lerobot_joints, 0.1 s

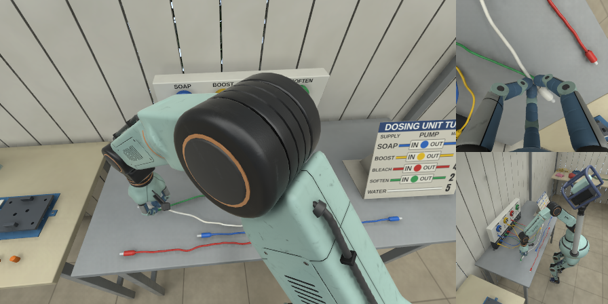R joints -46 33 93 -7 48 -51, 366 393 91, 1 2 -100, -20 98 2, 1, tips 0 -7 147, 12 5 147, -5 2 147. Torso joints 278. Base. Head -6 49. Camera 50 202 676, 66 -7 -75, -10 -99 0
{"j1.pos": -46.0, "j2.pos": 33.3, "j3.pos": 92.5, "j4.pos": -7.2, "j5.pos": 47.7, "j6.pos": -50.9, "grip.pos": 0, "thumb_x.pos": 0.0, "thumb_y.pos": -7.3, "thumb_z.pos": 146.8, "index_x.pos": 11.6, "index_y.pos": 5.1, "index_z.pos": 147.2, "middle_x.pos": -4.6, "middle_y.pos": 2.1, "middle_z.pos": 147.0, "t1.pos": 278.0, "forward.pos": 0.0, "left.pos": 0.0, "turn_left.pos": 0.0, "pan.pos": -5.8, "tilt.pos": 48.8}

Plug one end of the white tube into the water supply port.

{"j1.pos": -44.3, "j2.pos": 31.4, "j3.pos": 91.8, "j4.pos": -6.6, "j5.pos": 49.7, "j6.pos": -43.6, "grip.pos": 3, "thumb_x.pos": 0.0, "thumb_y.pos": 6.2, "thumb_z.pos": 139.0, "index_x.pos": -7.1, "index_y.pos": -4.4, "index_z.pos": 135.8, "middle_x.pos": 12.6, "middle_y.pos": -7.4, "middle_z.pos": 134.5, "t1.pos": 278.0, "forward.pos": 0.0, "left.pos": 0.0, "turn_left.pos": 0.0, "pan.pos": -5.9, "tilt.pos": 48.7}
